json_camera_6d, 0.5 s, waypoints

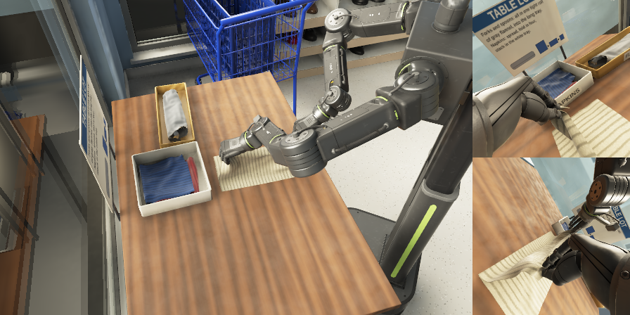R 227 -54 1369, -14 55 82, -88 31 -36, 0, tips 13 28 104, 18 39 104, 4 41 107, -11 38 102, -23 40 92. L -30 -8 1337, -14 47 87, 99 0 16, 0, tips 13 -29 106, 19 -39 104, 4 -41 106, -11 -38 102, -23 -40 92. Base. Camera 1906, -3 -67 -74
{"right": {"position": [0.227, -0.054, 1.369], "rotation": [0.457, 0.771, -0.443, -0.878, 0.313, -0.361], "gripper": 0.000, "thumb": [0.013, 0.028, 0.104], "index": [0.018, 0.039, 0.104], "middle": [0.004, 0.041, 0.107], "ring": [-0.011, 0.038, 0.102], "little": [-0.023, 0.040, 0.092]}, "left": {"position": [-0.030, -0.008, 1.337], "rotation": [-0.078, -0.881, 0.466, 0.987, -0.003, 0.161], "gripper": 0.000, "thumb": [0.013, -0.029, 0.106], "index": [0.019, -0.039, 0.104], "middle": [0.004, -0.041, 0.106], "ring": [-0.011, -0.038, 0.102], "little": [-0.023, -0.040, 0.092]}, "base": [0.000, 0.000, 0.000]}

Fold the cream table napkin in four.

{"right": {"position": [0.240, -0.027, 1.326], "rotation": [0.458, 0.770, -0.445, -0.878, 0.315, -0.359], "gripper": 0.000, "thumb": [0.015, 0.046, 0.097], "index": [0.016, 0.028, 0.099], "middle": [0.004, 0.032, 0.102], "ring": [-0.011, 0.038, 0.102], "little": [-0.023, 0.040, 0.092]}, "left": {"position": [-0.020, 0.018, 1.295], "rotation": [-0.079, -0.880, 0.468, 0.987, -0.003, 0.160], "gripper": 0.000, "thumb": [0.015, -0.056, 0.096], "index": [0.016, -0.029, 0.100], "middle": [0.004, -0.034, 0.102], "ring": [-0.010, -0.038, 0.102], "little": [-0.023, -0.041, 0.092]}, "base": [0.000, 0.000, 0.000]}
